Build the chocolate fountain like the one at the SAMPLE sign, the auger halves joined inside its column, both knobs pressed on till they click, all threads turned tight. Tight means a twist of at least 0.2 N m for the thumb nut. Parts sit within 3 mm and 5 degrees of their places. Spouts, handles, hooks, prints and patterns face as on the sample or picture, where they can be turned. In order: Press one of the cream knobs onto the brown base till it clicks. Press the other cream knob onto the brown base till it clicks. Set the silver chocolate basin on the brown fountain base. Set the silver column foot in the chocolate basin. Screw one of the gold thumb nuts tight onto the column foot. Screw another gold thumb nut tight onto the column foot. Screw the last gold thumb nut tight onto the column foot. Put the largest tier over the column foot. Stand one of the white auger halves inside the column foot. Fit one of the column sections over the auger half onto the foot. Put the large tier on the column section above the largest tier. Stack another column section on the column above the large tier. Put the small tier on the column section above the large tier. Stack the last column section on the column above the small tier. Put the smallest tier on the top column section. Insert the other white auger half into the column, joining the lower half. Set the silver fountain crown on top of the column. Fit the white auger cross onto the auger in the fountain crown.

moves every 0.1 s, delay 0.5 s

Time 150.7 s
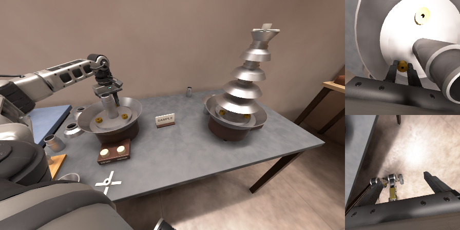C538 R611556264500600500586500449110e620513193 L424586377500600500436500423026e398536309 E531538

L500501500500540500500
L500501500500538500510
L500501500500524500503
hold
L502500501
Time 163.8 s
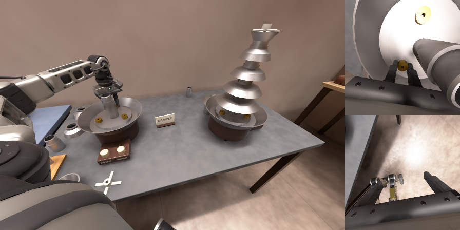C538 R611556264500600500586500449110e620513193 L424586376500600500436500423026e398537309 E531538

L499500499500521500500
hold
L499500499500501501500
hold
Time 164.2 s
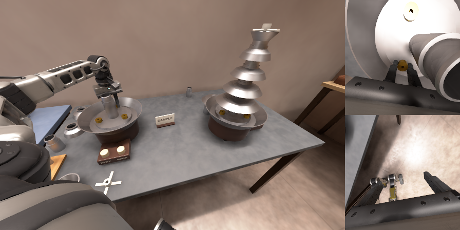C538 R611556264500600500586500449110e620513193 L424586377500600500415500448026e398537309 E531538

hold
L498500500499514500500
L498500500499528500500
L499500499500534501500
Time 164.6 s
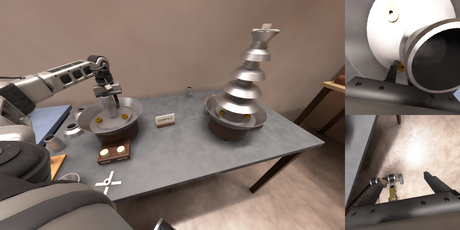C538 R611556264500600500586500449110e620513193 L424586376500600501406500465024e398537309 E531538

L499500499500533501500
L499500499500522500500
hold
hold
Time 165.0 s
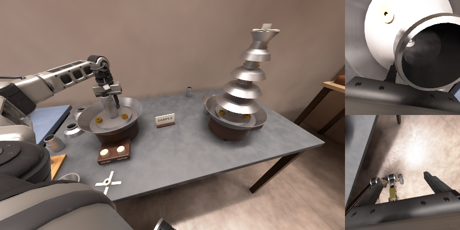C538 R611556264500600500586500449110e620513193 L424586377500600500401500484024e398537309 E531538

L498500500500503501516
hold
hold
hold
